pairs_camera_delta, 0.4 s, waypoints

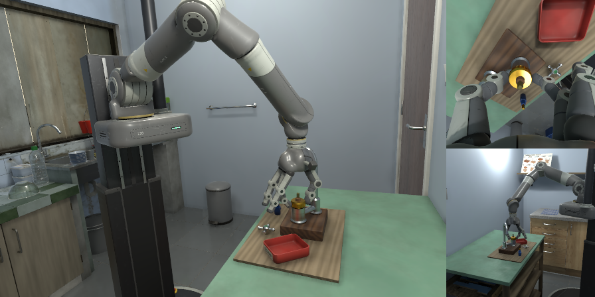R 242 167 892, 8 98 20, -98 11 -17, 43, tips 0 -35 176, 30 104 173, 0 32 178, -30 99 175. Base. Camera 473, -8 -98 -20

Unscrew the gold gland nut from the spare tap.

position x=+0 y=+0 z=+1 rotation rx=+3.4 ry=+43.9 rz=+8.8 grip=+5 thumb thumb_x=+0 thumb_y=-3 thumb_z=+0 index index_x=+0 index_y=-1 index_z=+0 middle middle_x=+0 middle_y=+2 middle_z=+0 ring ring_x=+0 ring_y=+0 ring_z=+0 | base forward=+0 left=+0 turn_left=+0.0
